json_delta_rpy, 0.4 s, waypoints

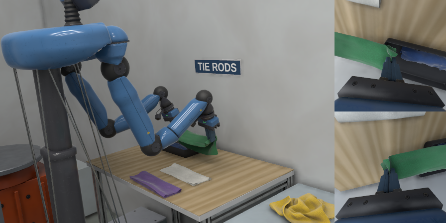R 533 -254 1001, 28 17 -95, -6 99 16, 5. L 529 -15 999, 29 -18 -94, 4 98 -17, 4. Base. Camera -689 -1557 1544, 59 78 -22, 78 -61 -9

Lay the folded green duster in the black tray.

{"right": {"position": {"x": 23.9, "y": 153.6, "z": -0.3}, "rotation": {"roll": 0.4, "pitch": 0.7, "yaw": -0.7}, "grip": 0.05}, "left": {"position": {"x": 26.5, "y": 153.8, "z": 0.0}, "rotation": {"roll": 0.4, "pitch": 0.9, "yaw": -0.4}, "grip": 0.05}, "base": {"forward": 0.0, "left": 0.1, "turn_left": 0.0}}
